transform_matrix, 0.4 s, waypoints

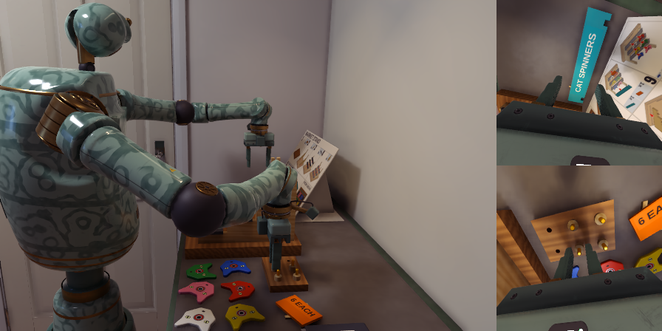R 477 -229 51, 0 0 -100, -14 -99 0, 24. L 589 348 152, 0 0 -100, 100 -9 0, 63. Base. Camera 202 -1038 504, 24 94 -24, 97 -24 2
right matrix: 0.991 -0.137 -0.002 0.477 -0.137 -0.991 -0.001 -0.229 -0.002 0.001 -1.000 0.051; gripper: 0.024
left matrix: 0.091 0.996 -0.003 0.589 0.996 -0.091 0.000 0.348 0.000 -0.003 -1.000 0.152; gripper: 0.063
base: 0.000 0.000 0.000

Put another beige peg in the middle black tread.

right matrix: 0.991 -0.137 -0.001 0.478 -0.137 -0.991 0.000 -0.229 -0.001 0.001 -1.000 0.050; gripper: 0.000
left matrix: 0.091 0.996 -0.003 0.590 0.996 -0.091 0.000 0.348 0.000 -0.003 -1.000 0.152
